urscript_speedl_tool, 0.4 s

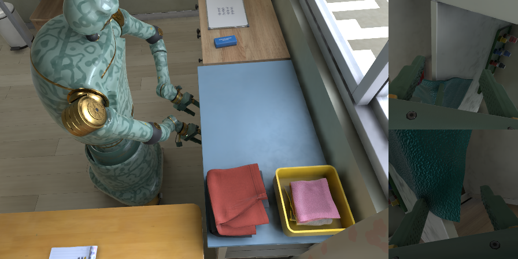R -23 1227 742, 78 61 -11, -61 79 7, 69. L -52 1126 861, 74 66 -14, 65 -75 -11, 72. Base. Camera 1695, -5 83 55, 100 6 0

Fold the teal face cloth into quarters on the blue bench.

speedl(in_tool([-0.001, -0.027, -0.002, 0.00, 0.01, -0.01]), a=5) # right
rq_move(109) # right
speedl(in_tool([0.000, 0.000, 0.000, 0.00, 0.00, 0.00]), a=5) # left
rq_move(88) # left
set_base([0.000, 0.000, 0.000])
